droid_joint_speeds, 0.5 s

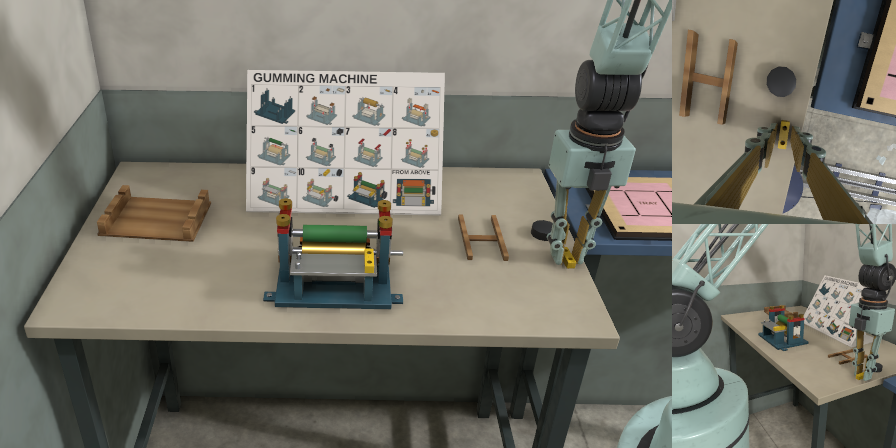R joints 90 37 126 0 17 -4, 31 -610 845, 0 0 -100, -100 -7 0, 29. Torso joints 98. Base. Camera 468 509 1627, 1 -84 -55, -100 -2 1

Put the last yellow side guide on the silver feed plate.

[-0.01, 0.00, 0.00, 0.00, 0.01, 0.01, 0.96, 0.000, 0.000, 0.000, 0.000]
